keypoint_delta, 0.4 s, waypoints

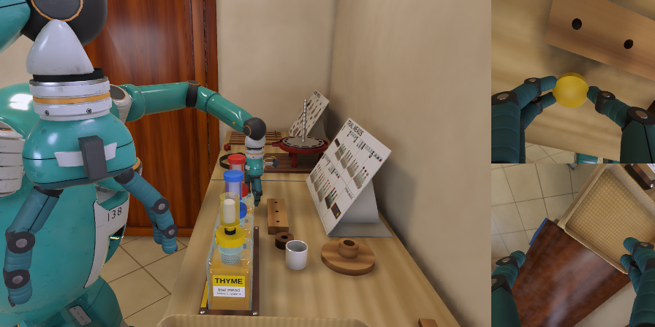R -144 206 293, 0 100 0, 79 0 61, 121, tips 0 -70 146, 12 69 147, -12 68 147. L 30 493 1036, 1 100 -1, 23 -1 -97, 35, tips 0 25 144, 12 -27 146, -12 -28 146. Base. Camera 544, 0 34 94, 100 0 0

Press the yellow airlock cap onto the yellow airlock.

R501500500499500499500501498t500500500i500499500m500500500 L521420440495500514501500486t500473489i500525492m500526491 B500500500
